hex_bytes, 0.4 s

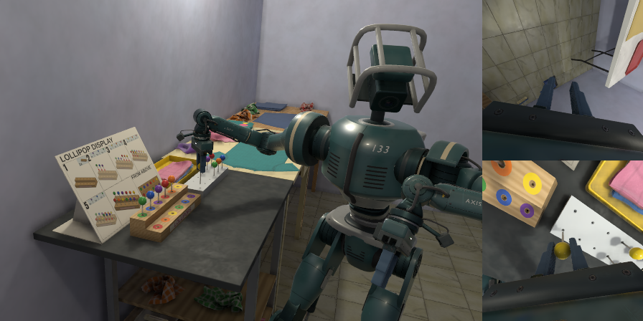R -127 539 1432, 0 100 0, -46 0 89, 25. L 322 478 668, -38 82 -42, -54 -57 -61, 28. Base. Camera 659, 2 33 94, 100 -7 0

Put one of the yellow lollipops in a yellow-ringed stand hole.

AAB7436507F880F7FDD06800800800800800800BE7800800800
